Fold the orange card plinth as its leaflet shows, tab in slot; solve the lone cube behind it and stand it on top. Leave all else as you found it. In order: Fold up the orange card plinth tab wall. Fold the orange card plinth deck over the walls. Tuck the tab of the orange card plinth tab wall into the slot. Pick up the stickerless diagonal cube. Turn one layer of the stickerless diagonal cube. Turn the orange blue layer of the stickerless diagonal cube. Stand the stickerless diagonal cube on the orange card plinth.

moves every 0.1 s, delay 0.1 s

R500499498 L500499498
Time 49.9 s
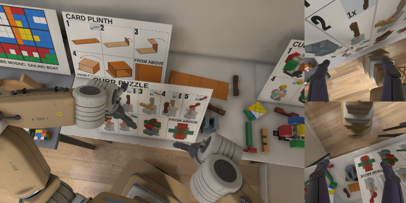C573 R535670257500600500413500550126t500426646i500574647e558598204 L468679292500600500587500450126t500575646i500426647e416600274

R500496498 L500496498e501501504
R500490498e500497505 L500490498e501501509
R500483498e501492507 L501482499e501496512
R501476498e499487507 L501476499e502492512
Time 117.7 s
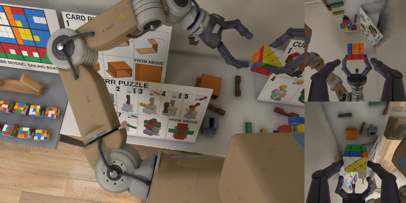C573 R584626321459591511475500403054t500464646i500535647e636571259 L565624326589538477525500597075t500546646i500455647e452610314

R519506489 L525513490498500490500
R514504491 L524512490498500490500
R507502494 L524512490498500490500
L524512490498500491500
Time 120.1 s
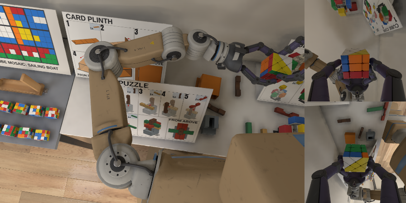C573 R591629318459591511475500403054t500464646i500535647e644572256 L588635318596508474526499597068t500543646i500458647e465632320

Lt500495499i500507499
Lt500499500i500503500
Lt500496499i500507499
Lt500495500i500505500
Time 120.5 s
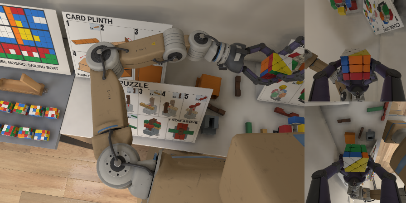C573 R591629318459591511475500403054t500464646i500535647e644572256 L588635318596508475526499597060t500540646i500463646e466633320

Li500505500
Lt500500501i500500501
Lt500497500i500505500
Lt500496499i500507499
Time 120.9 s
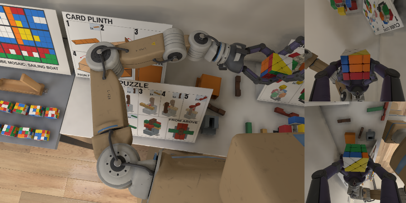C573 R591629318459591511475500403054t500464646i500535647e644572256 L588635318596508475526499597055t500538646i500466647e466633320

Lt500495499i500508498
Lt500495499
Li500507499
hold
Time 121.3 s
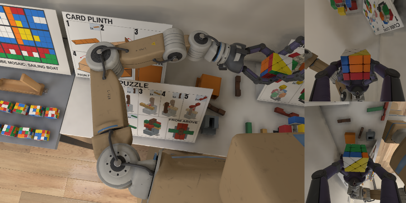C573 R591629318459591511475500403054t500464646i500535647e644572256 L588635318596508475526499597053t500537646i500467646e466633320

hold
hold
hold
hold
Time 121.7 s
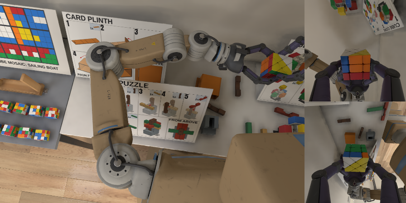C573 R591629318459591511475500403054t500464646i500535647e644572256 L588635318596508475526499597053t500537646i500467647e466633320

hold
hold
hold
hold
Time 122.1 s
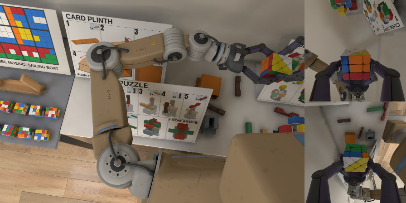C573 R591629318459591511475500403054t500464646i500535647e644572256 L588635318596508475526499597053t500537646i500467647e466633320

hold
hold
hold
hold
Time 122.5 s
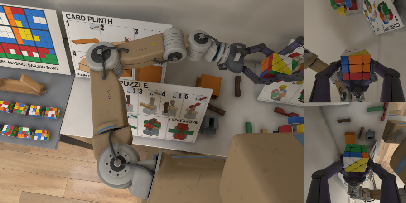C573 R591629318459591511475500403054t500464646i500535647e644572256 L588635318596508475526499597053t500537646i500467647e466633320

hold
hold
hold
hold
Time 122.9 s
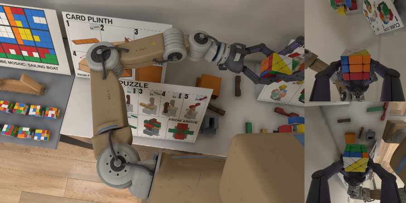C573 R591629318459591511475500403054t500464646i500535647e644572256 L588635318596508475526499597053t500537646i500467647e466633320

hold
hold
hold
hold
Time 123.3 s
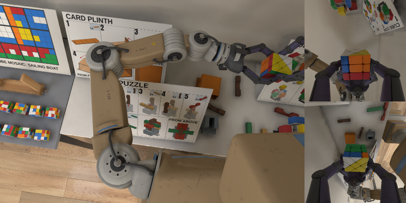C573 R591629318459591511475500403054t500464646i500535647e644572256 L588635318596508475526499597053t500537646i500467647e466633320

hold
hold
hold
hold
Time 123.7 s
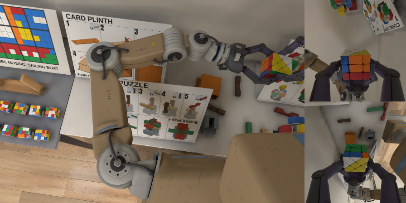C573 R591629318459591511475500403054t500464646i500535647e644572256 L588635318596508475526499597053t500537646i500467647e466633320

hold
hold
R500498499500496499500t500503499i500495499
R500498499500492497500t500505499i500493499
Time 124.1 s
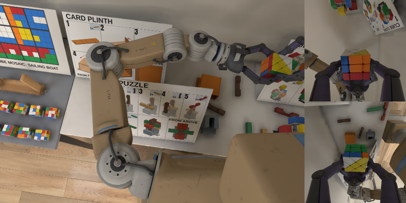C573 R591629318459591510475500403054t500464646i500535647e644572256 L588635318596508475526499597053t500537646i500467647e466633320

R499498500501488495500i500492499 L499499499
R498498500501485494500t500505499i500491498
R498499499501482494500 L499499498500501500500
R499499499501480493500 L500499498
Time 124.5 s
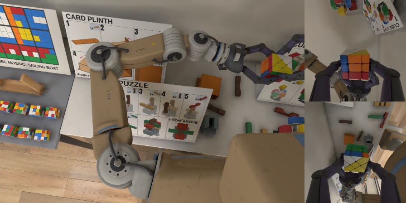C573 R591628318464593504494501400053t500465646i500534647e637570257 L588635318596508475525499597053t500537646i500467647e465633320

R500499499502480493500
R499498499503480493500
R499498499503479493500
R499499499503480493500
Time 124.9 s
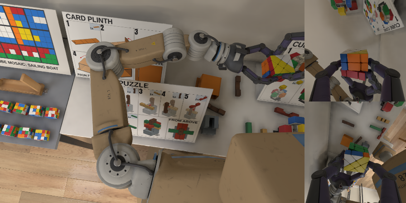C573 R591628318473596497522503403053t500465646i500535646e626568258 L588635318596508474526499597054t500537646i500467647e466633320

R499499499504480493500
R499499498505480494500
R499498498505480494500
R499499498505480494500
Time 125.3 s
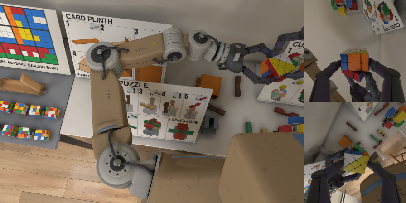C573 R590628318484599496550505413053t500465646i500535646e617566257 L588635318596508474526499597053t500537646i500467647e466633320

R499499498506480494500
R499499498506480495500
R500498498506480497500
R500499498504480498500
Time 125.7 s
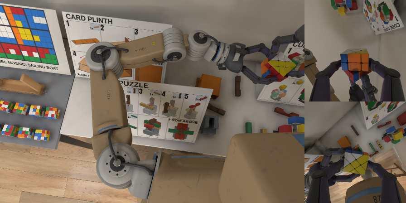C573 R590628318492600500573506432053t500465646i500535646e612564254 L588635318596508474526499597053t500537646i500467647e466633320

R501499499503479499500
R500499499502479499500e499503504
R500499499502478500500
R500499498502479500500
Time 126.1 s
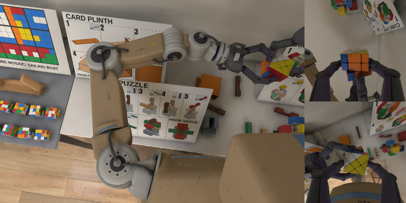C573 R590628318494600502590506456053t500466646i500535646e611563253 L588635318596508474526499597053t500537646i500467647e466633320

R501499498502481500500
R501498498502484500500
R501499499501488500500e499504505
R501499499501491500500
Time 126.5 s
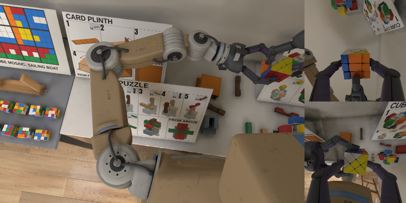C573 R590628318494600503598507481053t500465646i500535646e612563252 L588635318596508474526499596053t500537646i500468646e466633320

R500499498500495500500
hold
R500499498
hold
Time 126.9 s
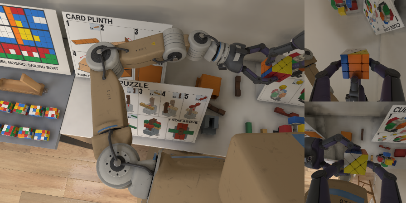C573 R590628318494600502599507487053t500465646i500535646e612563252 L588635318596508474526499596053t500537646i500467647e466633320

hold
hold
hold
hold
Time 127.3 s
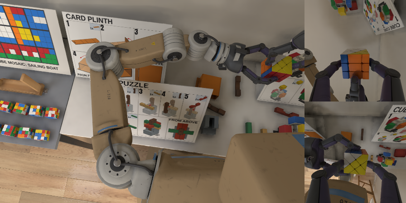C573 R590628318494600502599506487053t500465646i500535646e612563253 L588635318596508474526499597053t500537646i500467647e466633320

hold
hold
hold
hold
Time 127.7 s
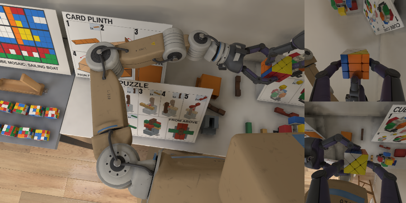C573 R590628318494600502599506487053t500465646i500535646e612563253 L588635318596508474526499597053t500537646i500467647e466633320

hold
hold
hold
hold
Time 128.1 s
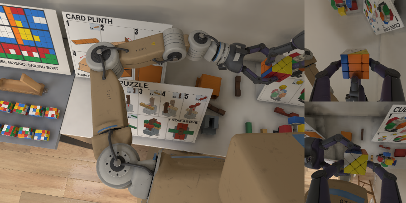C573 R590628318494600502599506487053t500465646i500535646e612563253 L588635318596508474526499597053t500537646i500467647e466633320

hold
hold
hold
hold
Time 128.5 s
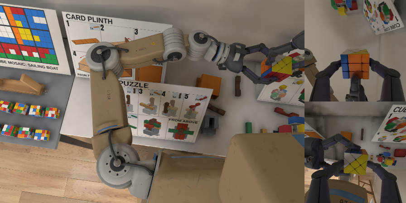C573 R590628318494600502599506487053t500465646i500535646e612563253 L588635318596508474526499597053t500537646i500467647e466633320

hold
hold
hold
hold
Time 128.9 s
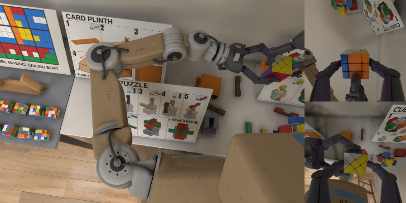C573 R590628318494600502599506487053t500465646i500535646e612563253 L588635318596508474526499597053t500537646i500467647e466633320

hold
hold
hold
hold
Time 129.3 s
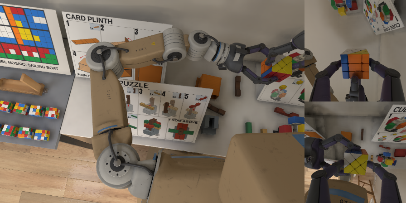C573 R590628318494600502599506487053t500465646i500535646e612563253 L588635318596508474526499597053t500537646i500467647e466633320

hold
Rt500504500i500494500
Rt500501500i500498500
Rt500499500i500501500
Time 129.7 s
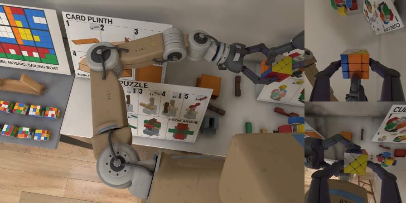C573 R590628318494600502599507487053t500465646i500535646e612563253 L588635318596508474526499597053t500537646i500467647e466633320

Rt500496500i500503500
Rt500494500i500505500
Rt500489500i500511500
Rt500492500i500508500
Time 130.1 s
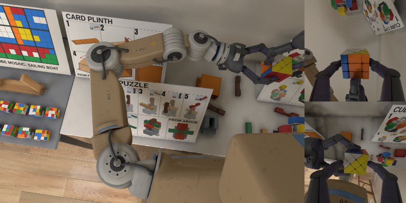C573 R590628318494600502599507487063t500460646i500539646e612563253 L588635318596508474526499596053t500537646i500467647e466633320

hold
hold
hold
R501496498
R501486498
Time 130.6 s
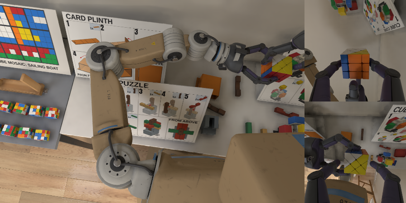C573 R590628318494600502599507487075t500454646i500546646e612563253 L588635318596508474526499596053t500537646i500467647e466633320

R501476498499502501500
R502474499496507506500
R504480499492514511500 L500498499499499500500
R507491500489519515500 L499498500493498503500
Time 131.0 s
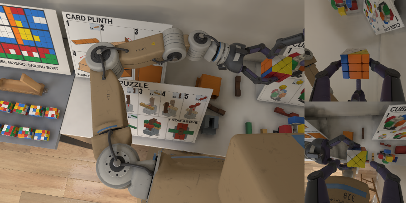C573 R590620318489599499597511480076t500454646i500546646e611563252 L588635318596508474526499597053t500537646i500467647e466633320

R507499500487522517500 L498497500487497506500
R506503500486523518500e529516520 L496495500480496509500e497492500
R506504499486523518500e532517518 L494495501476495511500
R506504498487523518500e535518514 L493494501474495512500
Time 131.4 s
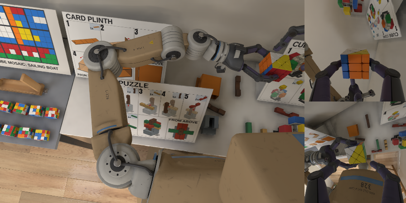C573 R592619319463592489582526448076t500454646i500546646e621568259 L587634319597512477520522595053t500537646i500467647e464632319

R506504498487523518500 L493495501473495513500
R505503498487523518500 L494494501473495513500
R505504498487523518500 L494494502473494512500
R505504498486523518500 L493494502473494512500
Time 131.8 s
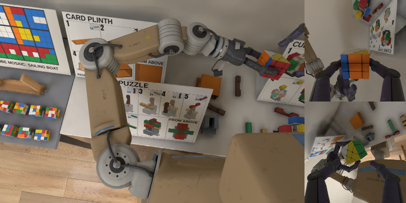C573 R593621319438577490552531421076t500454646i500546646e637575263 L584633320595520478506559581053t500537646i500467647e463628319

R505504498486522518500 L493494502474495512500
R504504497487522518500 L493495502474495513500
R504504497488522518500 L494495502473494513500
R504503497488522518500 L494494501473494512500
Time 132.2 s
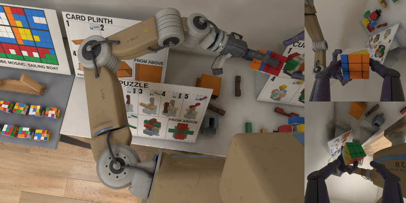C573 R595623319419558500516523404076t500454646i500546646e659593263 L581632322593529476488584553053t500537646i500468647e463625320

R503502497488521517500 L493494501474495511500e504490502
R502501497489518515500 L494495501478496510500
R501500498491515513500 L494496501482497509500
R500500498493512510500 L496497501487497506500
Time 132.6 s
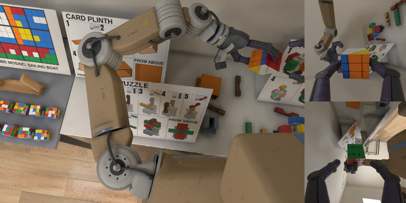C573 R597624319410541517485507401076t500454646i500546646e674615257 L579630322590534472471594520053t500537646i500468647e464621320

R499500498496508507500 L497497501492498504500
R499500498498504504500 L497498500495499502500
hold
L499499499500500500500
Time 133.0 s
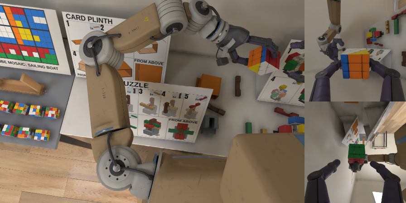C573 R597624319409534524474500403076t500454646i500546646e678623252 L578630323589535470466594509053t500537646i500468647e466620320

hold
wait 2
R497498499 L498498499
hold
hold
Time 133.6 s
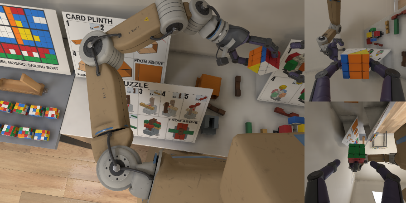C573 R597624319409534524475500403076t500454646i500546646e678623253 L578630323589536470466593509053t500537646i500468647e466620320

hold
R492502500t500505500i500495500
R484505501
R477507502t500505500i500495500
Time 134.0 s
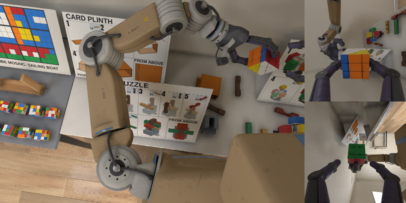C573 R595625319409534524475500403071t500456646i500544646e678624253 L578630323589536470466593509053t500537646i500468647e466620320

R474508503i500496500
R476507503500501501500t500507499i500489499
R479506502t500503500i500496500
R484505501t500499500i500502500
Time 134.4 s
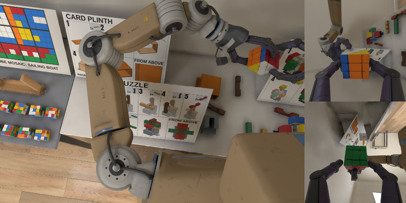C573 R585628321409534524474500403057t500462646i500536646e675626258 L578630323589535470466593509053t500537646i500468647e466620320

R489503500
R494501499
hold
hold
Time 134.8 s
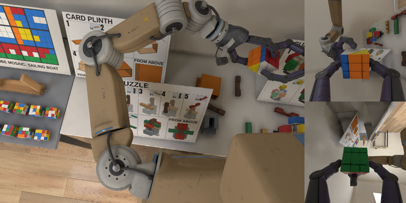C573 R582630321409533524474500403062t500460646i500539646e673628260 L578630323589535470466593509053t500537646i500468647e466620320

Rt500505500i500495500
R499499499
Rt500505500i500495500
Rt500499500i500495500
Rt500502500i500497500
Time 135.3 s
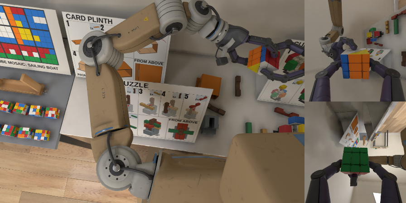C573 R581630322409533524474500403055t500464646i500535646e673628260 L578630323589535470466593509053t500537646i500468647e466620320

Rt500508499i500489499
Rt500515497i500482496
Rt500516497i500479495
Rt500517496i500478494
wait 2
Lt500497500i500504499
Lt500501500i500501500
Lt500502500i500498500
Lt500504500i500495500
Lt500510500i500487500
Lt500508500
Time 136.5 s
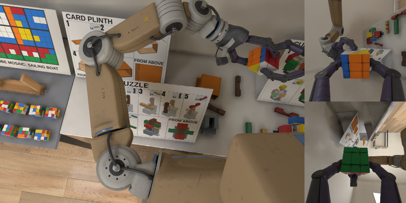C573 R581630322409533524474500403051t500466646i500534646e673628260 L578630323589535470466593509058t500540646i500466647e466620320

Lt500504500
hold
L494497500t500499500
L484493503
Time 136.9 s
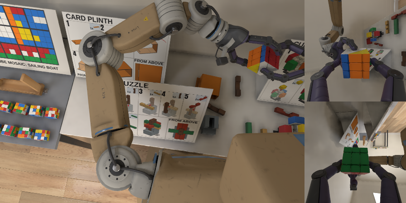C573 R581630322409533524474500403051t500466646i500534646e673628260 L578630323589535470466593509076t500547646i500455647e466620320

L473489507502500499500
L465486510505501498500
R499499499500500501500 L469489508512502494500
R500499499501500502500 L482496503523504489500
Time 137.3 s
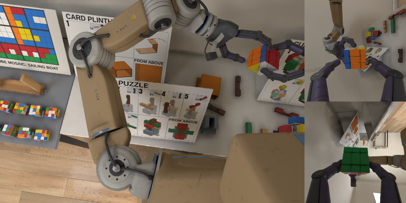C573 R581630322409533524474500403051t500466646i500534646e673628260 L568626326589535471467594512076t500547646i500454647e458619318

R500499499502500505500 L494502499530505485500
R500499499502500507500 L499504498532506484500
R501501499502500508500 L499504498532506484500
R501500500502500509500 L498504498533505484500e488512495
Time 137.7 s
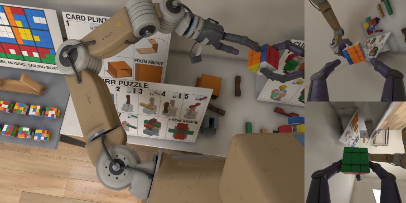C573 R581630322407527525474500403051t500466646i500534646e673632259 L564626327593528477486587548076t500547646i500454647e450623315

R500500500503500509500 L497504498533505483500e489513495
R500500499503500509500 L497505498532505483500e492514496
R500500499502500509500 L498505499532506483500
R500500500502499509500 L499504499532505484500
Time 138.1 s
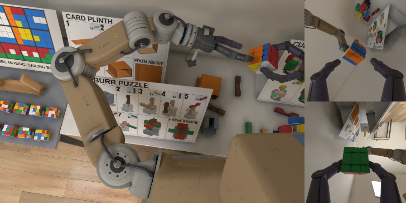C573 R582630322405515526474500403051t500466646i500534646e674638256 L563628327597515480508556582076t500547646i500454647e445628312

R500500500502499508500 L499504499529505486500
R500500499502500507500 L499503499525504488500
R500500499502500505500 L499502499519503490500
R500500499501500503500 L499501498514502492500
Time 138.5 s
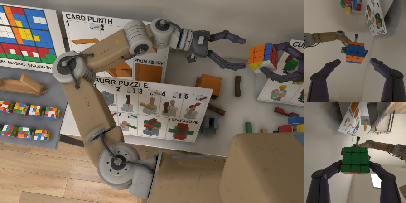C573 R582630323403504525475500403051t500466646i500534646e674644254 L563630327597504477522515596076t500547646i500454647e445633312

R499499499501500502500 L499500498508501495500
L500499499504501498500
L500499499
hold
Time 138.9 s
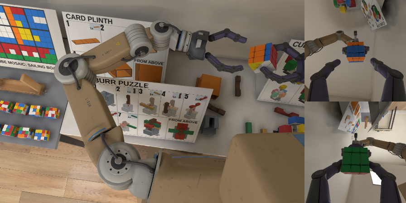C573 R582631323403500525475500403051t500466646i500534646e673646254 L562630327597500475525500597076t500547646i500454647e445635312

hold
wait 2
R501499498
hold
hold
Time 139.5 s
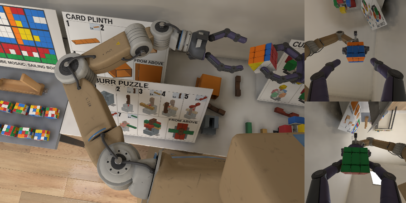C573 R582631323403500525475500403051t500466646i500534646e673646254 L562630327597500475525500597076t500547646i500454647e445635312

R500498499
hold
L501498498t500495500i500505500
L507499497
L514499495t500495500i500505500
L518499494t500498500i500503500
